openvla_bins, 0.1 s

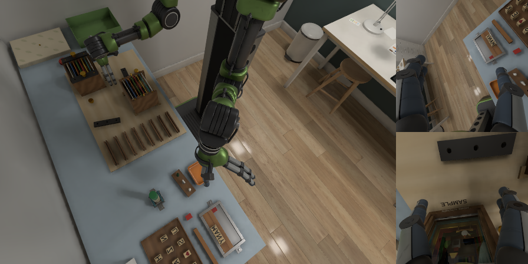R -483 -320 1049, -9 42 90, 48 82 -33, 126, tips 0 -76 145, 12 74 147, -12 74 146. L 91 150 601, 46 74 50, -86 21 47, 126, tips 0 75 145, 12 -74 147, -12 -74 147. Base. Camera 917, 9 -41 -91

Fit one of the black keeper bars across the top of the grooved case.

137 127 128 128 128 128 255 128 128 128 128 128 128 128 128 128 128 128 128 128 128 128 255 128 128 128 128 128 128 128 128 128 128 128 128
